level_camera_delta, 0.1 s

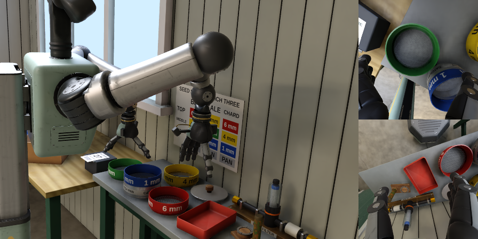R 89 480 1238, 0 100 0, -43 0 90, 126, tips 0 -75 145, 23 74 147, 0 74 147, -23 74 147. L -189 615 1660, 1 100 5, 93 0 -36, 126, tips 0 98 129, 23 -96 133, 0 -97 132, -23 -98 132. Base. Camera 720, 2 26 97, 100 -6 0

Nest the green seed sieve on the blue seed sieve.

R500500500 L490522517496485501500t500500500i500499499m500501500r500500500 B500500500
